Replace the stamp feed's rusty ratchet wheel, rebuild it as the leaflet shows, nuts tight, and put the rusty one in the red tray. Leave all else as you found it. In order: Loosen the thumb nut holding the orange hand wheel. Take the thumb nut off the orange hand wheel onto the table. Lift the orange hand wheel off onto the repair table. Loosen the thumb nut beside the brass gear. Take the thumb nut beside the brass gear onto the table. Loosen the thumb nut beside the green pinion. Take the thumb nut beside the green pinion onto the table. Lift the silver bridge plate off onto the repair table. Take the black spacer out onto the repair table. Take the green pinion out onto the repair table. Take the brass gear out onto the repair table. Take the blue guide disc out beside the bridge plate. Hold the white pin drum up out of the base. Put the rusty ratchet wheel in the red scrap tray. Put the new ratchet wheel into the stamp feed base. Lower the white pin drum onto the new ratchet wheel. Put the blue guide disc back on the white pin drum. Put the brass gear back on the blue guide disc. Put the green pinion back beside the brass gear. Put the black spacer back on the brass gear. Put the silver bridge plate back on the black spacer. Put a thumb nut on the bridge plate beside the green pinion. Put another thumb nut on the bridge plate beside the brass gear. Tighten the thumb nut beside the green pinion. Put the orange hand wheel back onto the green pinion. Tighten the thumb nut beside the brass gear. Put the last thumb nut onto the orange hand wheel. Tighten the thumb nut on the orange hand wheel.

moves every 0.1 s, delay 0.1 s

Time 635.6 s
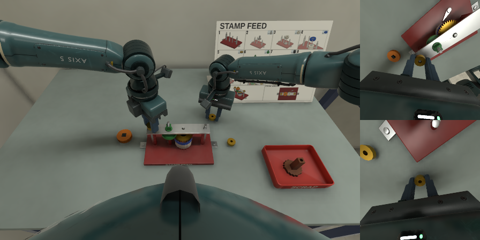C550 R533623357499600500407499536026e585540308 L482602329500600500546500411026e413528307 E500550

R519460471500484500500 L501502500500563500500
R523457464500480500500 L501502500500562500500e500500500
R524458462499479500500 L501502500500562500500
R524459461499479500500 L501502500500562501500
R523462463499480500500e534479471 L501502500500563501500
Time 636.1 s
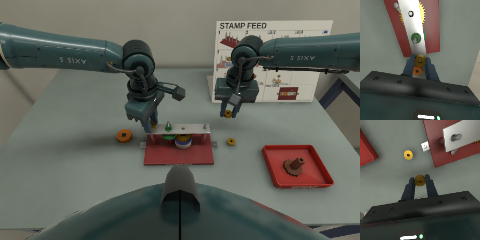C550 R544602340499600500400499505026e605528296 L482602329500600500440500420026e412528307 E500550

R519471470499484500500 L501502500500563500500
R513480479499488499500 L501502499499563500500
R507490489499493499500 L501502499499562501500
L500502499499562501500
L500502499499561501500e502500501
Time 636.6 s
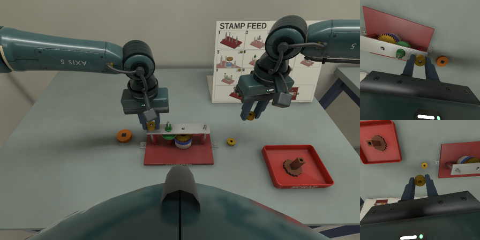C550 R551591328500600500401500483026e613523288 L482602329500600501402500518026e412530307 E500550

L500502500499556500510
L500502500500536500500
L500501500500510501500
L500500499500479501500
L500500500500455500500
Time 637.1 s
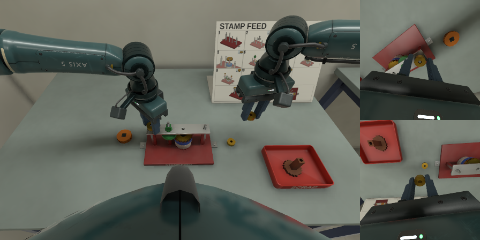C550 R551591329500600500401500483026e613523288 L482603329500600500428500570036e412531307 E500550

L500500500500442500500e501497500
L500500500500439500500
L501500500500438500500
L500500500501438500500
L500500500501439500500e501495500
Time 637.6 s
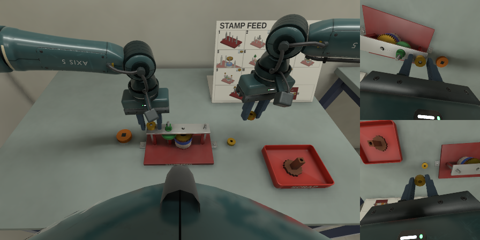C550 R551591329500600500401500483026e613523288 L482602329500600500404500472036e412530307 E500550

L500500500500439500500
L500500500500439499500
L499500500500438500500
L499500500500438500500
L500500500501438500500e501495500
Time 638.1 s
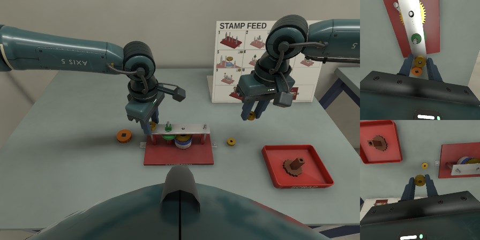C550 R551591329500600500401500483026e613523288 L482602329500600500482500402036e412529307 E500550

L500500500501438500500
L501499500500438500500
L500500500500439500500
L500500500500438500500e502495500
L500500499501438500500
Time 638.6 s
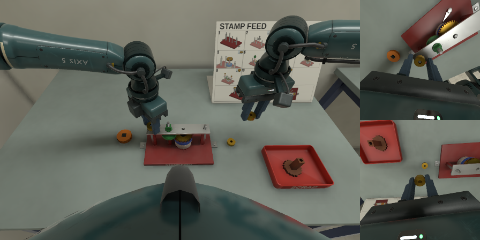C550 R551591329500600500401500483026e613523288 L482603329500600500580500441036e413527307 E500550

L500500500501438500500
L500500500500438500500
L500500501500438500500
L500500500500438500500e502494500
L500500500501438500500
